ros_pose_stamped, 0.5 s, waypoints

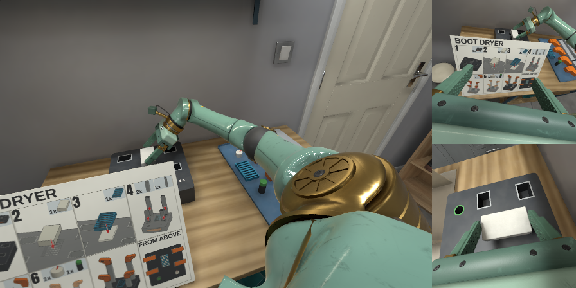R 611 -418 119, 47 58 -67, 77 -64 -1, 87. L 397 38 365, 45 -69 -57, -83 -56 3, 110. Base. Head -58 36. Camera 116 -75 559, 42 -69 -59, -85 -52 0
right_pose: {position: {x: 0.6105, y: -0.4180, z: 0.1189}, orientation: {x: -0.828, y: -0.388, z: -0.365, w: 0.177}}
right_gripper: {position: 0.0868}
left_pose: {position: {x: 0.3974, y: 0.0379, z: 0.3652}, orientation: {x: 0.787, y: -0.409, z: 0.402, w: 0.228}}
left_gripper: {position: 0.1100}
base: {forward: 0.0000, left: 0.0000, turn_left: 0.000}
head: {pan: -1.018, tilt: 0.630}

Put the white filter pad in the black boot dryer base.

right_pose: {position: {x: 0.6155, y: -0.4178, z: 0.1090}, orientation: {x: -0.829, y: -0.386, z: -0.366, w: 0.171}}
right_gripper: {position: 0.0769}
left_pose: {position: {x: 0.3975, y: 0.0380, z: 0.3652}, orientation: {x: 0.787, y: -0.409, z: 0.403, w: 0.228}}
base: {forward: 0.0002, left: 0.0001, turn_left: 0.000}
